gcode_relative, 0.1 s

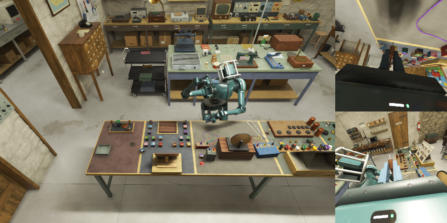R 307 -262 1493, 17 98 -10, 98 -17 0, 11. L 299 -289 934, -30 -63 -71, 91 -41 -3, 11. Base. Camera 1552 -1057 2500, -69 16 -71, 25 97 -2

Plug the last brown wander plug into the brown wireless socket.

T1 G91 G1 X1.6 Y1.4 Z-5.8 A-1.5 B-0.4 C-0.5 S0.4
T2 G91 G1 X2.1 Y3.4 Z4.2 A0.6 B-1.9 C-1.5 S0.1
